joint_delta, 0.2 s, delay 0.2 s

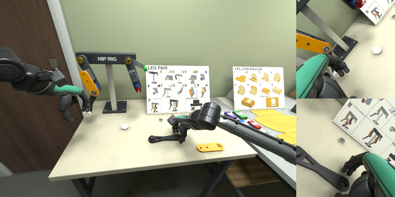R joints 63 64 -50 123 47 -78 54, 536 -224 22, 1 0 -100, 100 -2 1, 46, tips 15 16 124, 23 77 125, 6 77 125, -10 40 66, -21 39 60. L joints 117 61 -86 111 83 -69 31, 562 176 156, -1 0 -100, -93 37 0, 52, tips 15 -13 124, 24 -80 125, 6 -80 125, -10 -40 66, -21 -39 60. Torso joints 143. Base. Camera 213 -15 405, 86 -16 -48, -16 -99 4

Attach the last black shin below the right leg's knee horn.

R493499497498492507502501t500500500i500500500m500500500r500500500l500500499 L500500500500500500500499t500500500i500501500r500500499l501500499 B500500500
